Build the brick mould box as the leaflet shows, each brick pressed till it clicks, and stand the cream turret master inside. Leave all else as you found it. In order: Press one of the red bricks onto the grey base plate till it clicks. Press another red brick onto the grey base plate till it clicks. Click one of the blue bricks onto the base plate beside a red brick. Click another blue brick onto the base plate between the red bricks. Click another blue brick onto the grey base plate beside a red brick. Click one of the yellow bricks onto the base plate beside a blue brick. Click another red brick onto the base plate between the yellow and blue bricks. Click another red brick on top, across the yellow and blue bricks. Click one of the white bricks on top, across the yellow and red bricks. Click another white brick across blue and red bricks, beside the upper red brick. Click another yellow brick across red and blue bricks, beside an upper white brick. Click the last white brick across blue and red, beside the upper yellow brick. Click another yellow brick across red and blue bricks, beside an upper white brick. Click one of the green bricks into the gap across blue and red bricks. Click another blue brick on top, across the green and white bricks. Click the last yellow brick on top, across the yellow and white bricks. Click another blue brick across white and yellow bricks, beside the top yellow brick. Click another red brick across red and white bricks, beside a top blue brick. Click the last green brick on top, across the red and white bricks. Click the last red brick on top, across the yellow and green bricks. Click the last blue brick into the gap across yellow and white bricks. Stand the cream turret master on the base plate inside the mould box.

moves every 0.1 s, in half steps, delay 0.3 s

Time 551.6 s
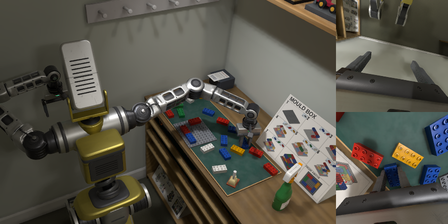C539 R605802559500600500400500490031e537734583 L377766570500600500412500453110e318722530

R473440515500480500500
R448464526500462500500
R421486539500442500500
R400498551500426502500
R387500557498416502500
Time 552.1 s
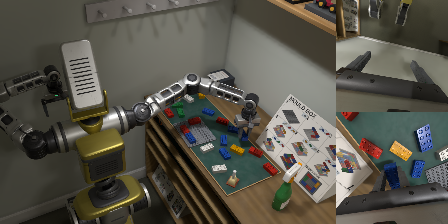C539 R599789562501600500403501475031e531728589 L377766570500600500412500453110e318722530

R382502558498412502500
R380500558498410502500
R382500558500410502500
R384500561500412502500
R384500561500412500500
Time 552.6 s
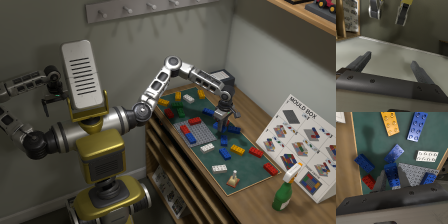C539 R570789577501600500447500415031e505714604 L377766570500600500412500453110e318722530

R389504555500416500500
R398510549500424502500
R420518541500440502500
R447526528500460500500
R473524515500478500500
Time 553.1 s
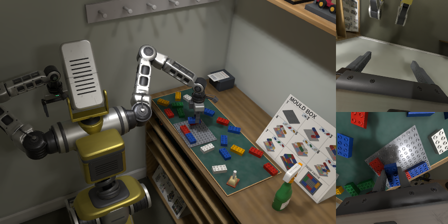C539 R540790592501600500522500402031e475704606 L377766570500600500412500453110e318722530

R489514506
hold
hold
hold
R500506500
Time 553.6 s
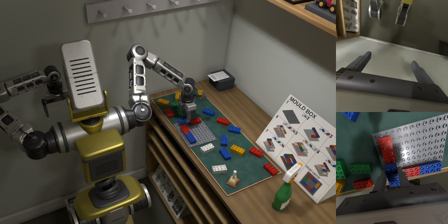C539 R532794596501600500541500409031e469704605 L377766570500600500412500453110e318722530

R500512502
R500516500
R502516500
R502518498
R502516500
R500514500
